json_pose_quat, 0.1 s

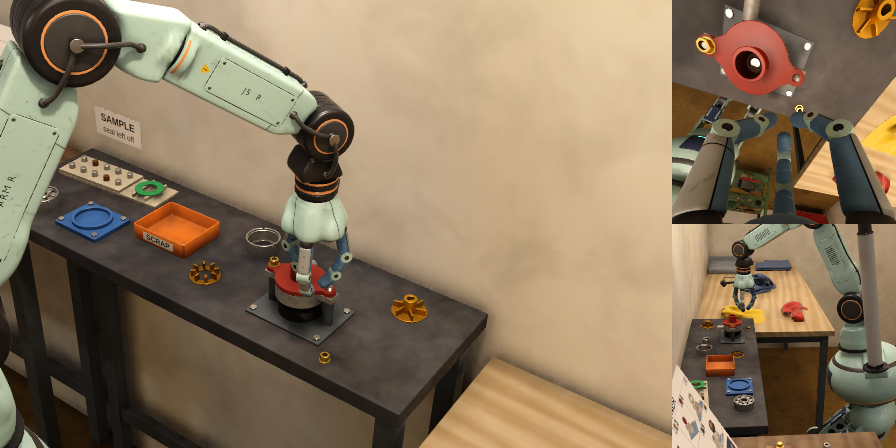R 428 -126 117, 0 0 -100, 4 -100 0, 19, tips 0 -18 147, 15 9 146, -16 9 147. Base. Camera -273 -872 855, 60 60 -53, 73 -68 5
{"arm": {"position": [0.428, -0.126, 0.117], "rotation": [0.002, 1.000, 0.020, -0.001], "gripper": 0.019, "thumb": [0.000, -0.018, 0.147], "index": [0.015, 0.009, 0.146], "middle": [-0.016, 0.009, 0.147]}, "base": [0.000, 0.000, 0.000]}

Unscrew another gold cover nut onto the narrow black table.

{"arm": {"position": [0.435, -0.095, 0.129], "rotation": [0.001, 0.980, -0.201, -0.002], "gripper": 0.020, "index": [0.014, 0.008, 0.146]}}
